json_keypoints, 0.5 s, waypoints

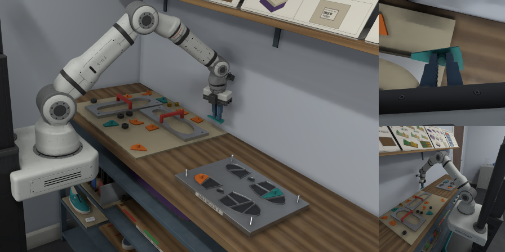R 695 -108 95, 17 5 -98, 28 -96 0, 12. Base. Camera -442 -1271 763, 59 69 -41, 78 -62 9
{"arm": {"points": [674.8, -114.9, 213.5, 690.9, -93.2, 95.6, 699.9, -123.5, 95.4]}, "base": [0.0, 0.0, 0.000]}

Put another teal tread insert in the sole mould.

{"arm": {"points": [580.8, -250.2, 227.5, 603.0, -246.0, 109.2, 597.2, -265.1, 109.1]}, "base": [0.1, 0.0, 0.000]}
